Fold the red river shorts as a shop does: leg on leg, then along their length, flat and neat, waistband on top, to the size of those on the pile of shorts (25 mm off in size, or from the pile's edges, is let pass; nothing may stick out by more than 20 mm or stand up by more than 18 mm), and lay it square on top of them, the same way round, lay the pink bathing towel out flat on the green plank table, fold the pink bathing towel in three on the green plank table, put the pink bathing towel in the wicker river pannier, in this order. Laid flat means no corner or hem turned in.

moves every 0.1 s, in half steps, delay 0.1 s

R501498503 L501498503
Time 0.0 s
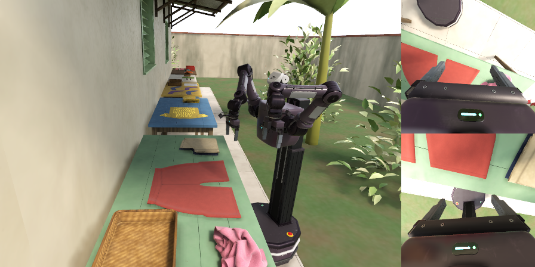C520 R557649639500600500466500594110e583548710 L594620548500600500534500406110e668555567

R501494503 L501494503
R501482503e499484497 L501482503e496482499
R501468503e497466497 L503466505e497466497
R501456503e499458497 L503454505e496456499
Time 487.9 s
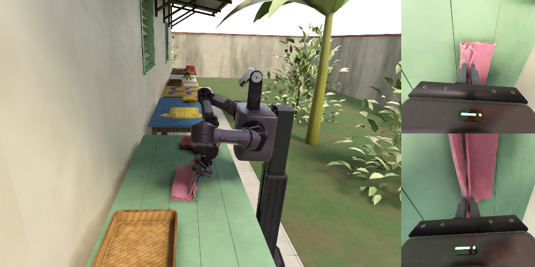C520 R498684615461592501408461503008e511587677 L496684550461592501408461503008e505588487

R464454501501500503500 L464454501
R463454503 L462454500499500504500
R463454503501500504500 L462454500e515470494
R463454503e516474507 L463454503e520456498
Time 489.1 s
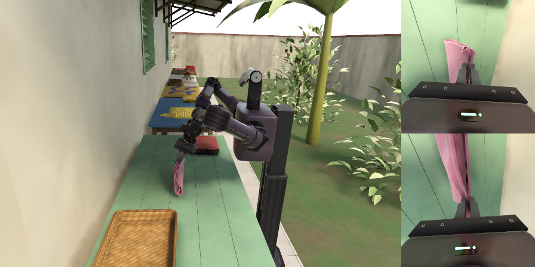C520 R475652616458591501409458503008e524569682 L473652551458591501409458504008e518568482

R477448501e515474492 L475446500e518468508
R475448500e519466487 L477446501e519466513
R477446501e517468487 L479446501e513474511
R480444502e511478491 L479446499
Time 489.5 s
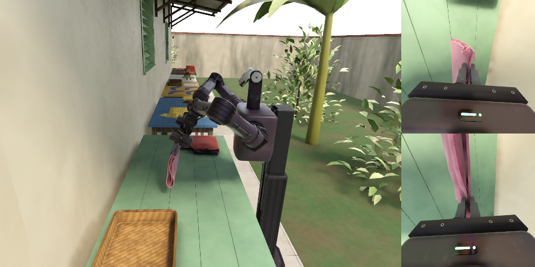C520 R469640616458591501409458503008e529562680 L467640551458591501409458503008e522561483

R483448501e507486492 L481448500
R483452501e505486491 L483452501e513480513
R487464500e508486490 L487462500e515476513
R494476500e508486490 L494474500e511482510
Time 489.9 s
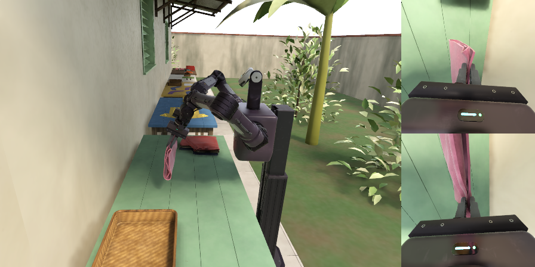C520 R464629616458591501409458503008e531557678 L462629551458591502409458504008e525557485

R500486500e504492495 Le504492506
R502494501e499498497 L503496499
Re498500499
hold
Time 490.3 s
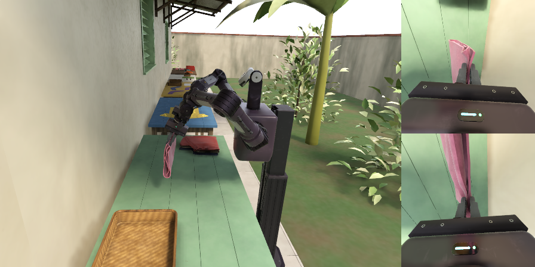C520 R464627616458591501409458503008e533555677 L461627551458591502409458503008e527554486

hold
hold
hold
hold
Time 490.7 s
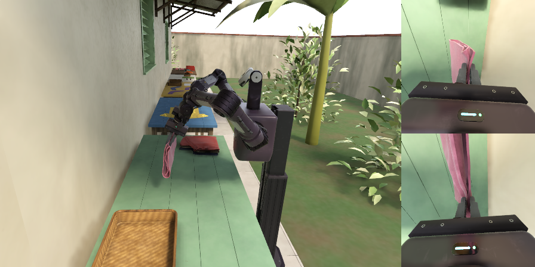C520 R464627616458591501409458503008e533555677 L461627551458591501409458503008e527554486

hold
hold
hold
hold
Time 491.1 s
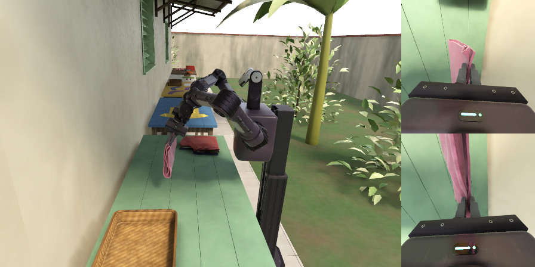C520 R464627616458591501409458503008e533555677 L461627551458591501409458503008e527554486

hold
hold
hold
hold
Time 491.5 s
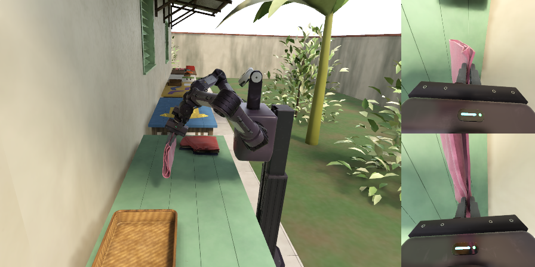C520 R464627616458591501409458503008e533555677 L461627551458591501409458503008e527554486

hold
hold
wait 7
B500504501
B500511503
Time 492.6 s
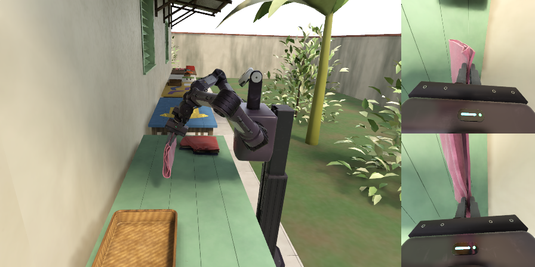C520 R464627616458591501409458503008e533555677 L461627551458591501409458503008e527554486

B501520505
B501528506
B501535508
B501541510
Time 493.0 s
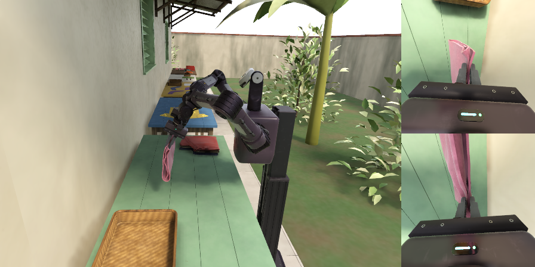C520 R462627604458591500409458501008e531555668 L461627540458591501409458502008e528554477

B502547511
R504498501 B502552512
B502556513
B501559515
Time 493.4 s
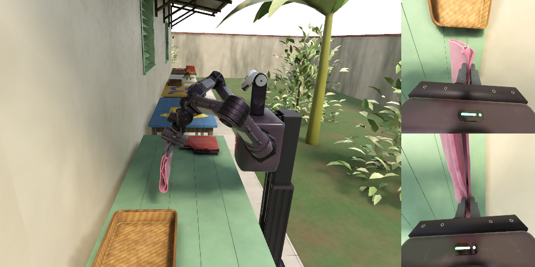C520 R461627578458591499409458498008e527555646 L462627513458591499409458499008e530554455

B501562515
B502564515
B502564515
B502563515
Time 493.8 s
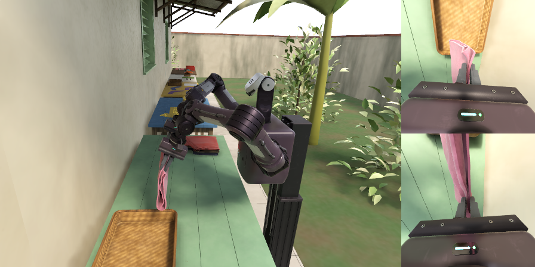C520 R460627544458591497410458494008e523555615 L464627479458591497409458495008e535554425

B502561515
B502558514
L503498503499498502500 B501554513
B501550512
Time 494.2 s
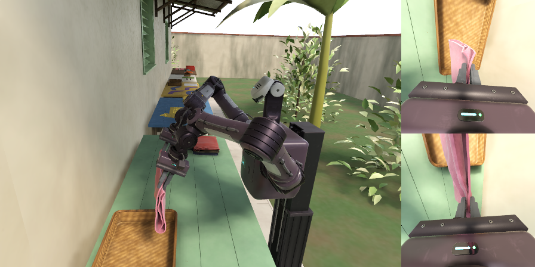C520 R460627511458591496410458490008e519555585 L467627446458591496410458490008e540554395

B501545511
B501538509
B501531507
B501524506
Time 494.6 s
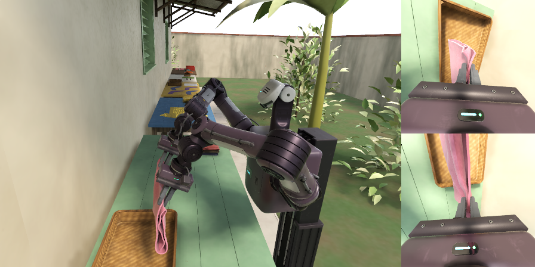C520 R461627487458591494410458487008e519555562 L470627423458590494410457487008e546554373

B501517504
B501509502
hold
hold
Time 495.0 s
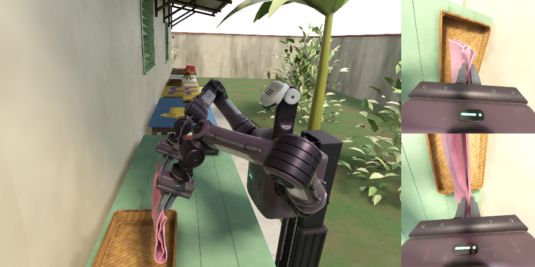C520 R462627480458591494410458486008e518555553 L471627416458591493411458486008e548554365

hold
L503498499
hold
hold
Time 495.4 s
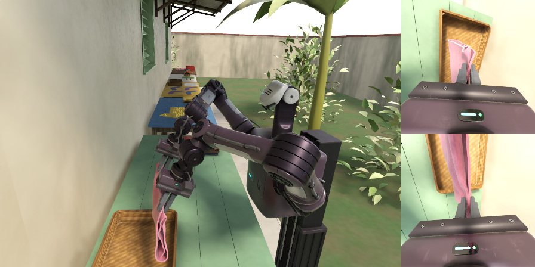C520 R462627481458591494410458486008e518555553 L471627417458591493411457486008e548554365

hold
hold
hold
hold
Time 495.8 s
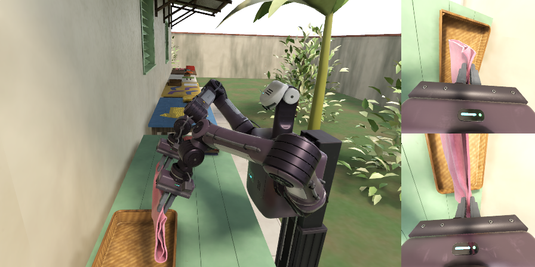C520 R462627480458591494410458486008e518555553 L471627416458591493411458486008e548554365

hold
hold
hold
hold
R499498497 L497498497
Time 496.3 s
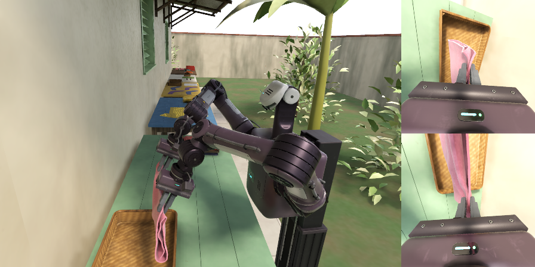C520 R462627480458591494410458486008e518555553 L471627416458591493411458486008e548554365

R492498491500502500500 L488498492
R486500485 L480500485499502502500
R481502481499502502500 L471500478499504502500
R475502479501504504500 L466500476
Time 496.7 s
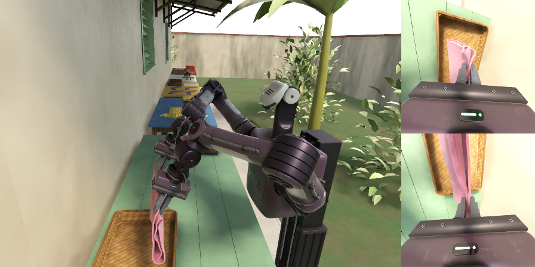C520 R459627478458591494410458487008e517555551 L468627414458590493411457488008e547555365

R473500479 L463500477501504503500
R473502481499502502500 L463502479
R472502482499504502500 L463504479499502502500
R471504486499504502500 L461504483499504502500e485504508
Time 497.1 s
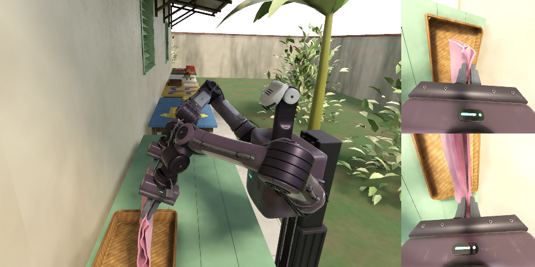C520 R452628473457590495410457490008e513555544 L459628409457590495411457490008e545557364

R469504486499504502500 L463504484501504503500
R468506488501504504500 L464504486501504504500
R470506490501504504500 L462504488
R469506492e490504473 L463504492499504502500
